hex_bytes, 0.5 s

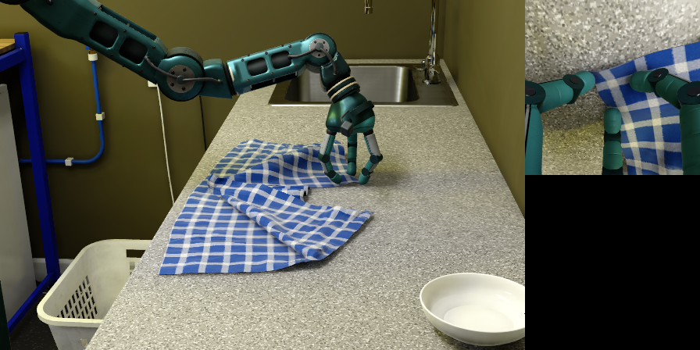R 158 506 1383, 2 100 1, -77 1 64, 39, tips 0 -28 153, 24 14 152, -24 14 152. Camera 1432, -1 34 94, 100 3 0

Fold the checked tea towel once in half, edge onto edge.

80280080880080A7FED5980086F8007A77D080085D7C97FE
